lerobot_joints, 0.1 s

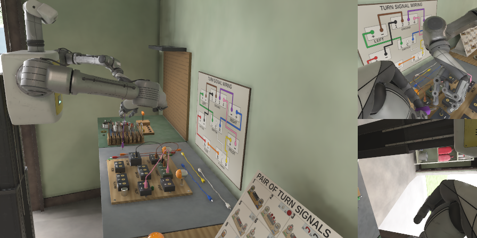R joints 80 16 -88 72 -36 69 24, 436 216 264, -14 69 -71, -98 -20 0, 13, tips 15 30 134, 17 71 135, 7 47 80, -11 43 72. L joints -12 93 14 135 114 -46 18, 430 315 358, -24 -47 -85, -89 45 0, 0, tips 17 -40 134, 17 -62 135, 7 -49 68, -11 -46 60. Torso joints 886. Base. Camera 280 -1316 680, 28 92 -27, 96 -28 3
{"right_j1.pos": 80.1, "right_j2.pos": 15.5, "right_j3.pos": -87.6, "right_j4.pos": 71.9, "right_j5.pos": -36.1, "right_j6.pos": 68.8, "right_j7.pos": 24.2, "right_grip.pos": 13, "right_thumb_x.pos": 15.2, "right_thumb_y.pos": 29.9, "right_thumb_z.pos": 134.2, "right_index_x.pos": 16.6, "right_index_y.pos": 71.0, "right_index_z.pos": 135.1, "right_middle_x.pos": 6.8, "right_middle_y.pos": 47.5, "right_middle_z.pos": 80.4, "right_ring_x.pos": -10.7, "right_ring_y.pos": 43.5, "right_ring_z.pos": 71.8, "left_j1.pos": -12.0, "left_j2.pos": 93.0, "left_j3.pos": 14.1, "left_j4.pos": 135.1, "left_j5.pos": 114.2, "left_j6.pos": -45.6, "left_j7.pos": 18.0, "left_grip.pos": 0, "left_thumb_x.pos": 16.8, "left_thumb_y.pos": -40.0, "left_thumb_z.pos": 133.7, "left_index_x.pos": 17.1, "left_index_y.pos": -62.3, "left_index_z.pos": 135.1, "left_middle_x.pos": 6.8, "left_middle_y.pos": -48.5, "left_middle_z.pos": 68.1, "left_ring_x.pos": -10.8, "left_ring_y.pos": -46.4, "left_ring_z.pos": 59.9, "t1.pos": 885.6, "forward.pos": 0.0, "left.pos": 0.0, "turn_left.pos": 0.0}

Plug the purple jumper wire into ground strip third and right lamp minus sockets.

{"right_j1.pos": 80.9, "right_j2.pos": 14.2, "right_j3.pos": -87.4, "right_j4.pos": 70.2, "right_j5.pos": -35.5, "right_j6.pos": 69.6, "right_j7.pos": 24.3, "right_grip.pos": 13, "right_thumb_x.pos": 14.7, "right_thumb_y.pos": 29.7, "right_thumb_z.pos": 134.2, "right_index_x.pos": 16.4, "right_index_y.pos": 71.5, "right_index_z.pos": 135.2, "right_middle_x.pos": 6.8, "right_middle_y.pos": 47.3, "right_middle_z.pos": 80.8, "right_ring_x.pos": -10.7, "right_ring_y.pos": 43.5, "right_ring_z.pos": 71.9, "left_j1.pos": -3.3, "left_j2.pos": 92.9, "left_j3.pos": 17.2, "left_j4.pos": 130.8, "left_j5.pos": 127.1, "left_j6.pos": -58.2, "left_j7.pos": 9.5, "left_grip.pos": 0, "left_thumb_x.pos": 17.8, "left_thumb_y.pos": -57.9, "left_thumb_z.pos": 126.8, "left_index_x.pos": 20.0, "left_index_y.pos": -43.9, "left_index_z.pos": 127.3, "left_middle_x.pos": 6.7, "left_middle_y.pos": -48.5, "left_middle_z.pos": 68.0, "left_ring_x.pos": -10.7, "left_ring_y.pos": -45.6, "left_ring_z.pos": 60.6, "t1.pos": 885.5, "forward.pos": 0.1, "left.pos": 0.1, "turn_left.pos": 0.0}
